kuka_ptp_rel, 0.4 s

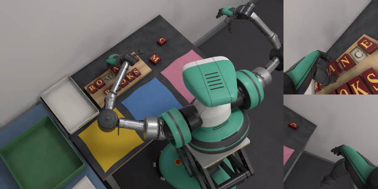R joints 74 76 -12 118 -100 100 -149, 496 -348 179, 0 0 -100, 100 0 0, 96, tips 15 -12 123, 21 106 124, 4 106 125, -13 107 122, -28 104 102. L joints 130 62 -99 112 63 -86 57, 597 286 66, -5 24 -97, -98 -20 0, 45, tips 15 -18 124, 23 -78 125, 7 -78 125, -10 -43 56, -22 -42 51. Torso joints 87. Base. Camera -265 517 1520, 40 -18 -90, -47 -88 -4

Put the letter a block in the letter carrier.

R: PTP_REL {A1 -0.15, A2 0.01, A3 -0.04, A4 0.01, A5 -0.06, A6 -0.11, A7 0.00}
L: PTP_REL {A1 0.36, A2 -0.06, A3 -2.77, A4 0.32, A5 -0.81, A6 1.89, A7 1.38}
L: GRIP(30.3)
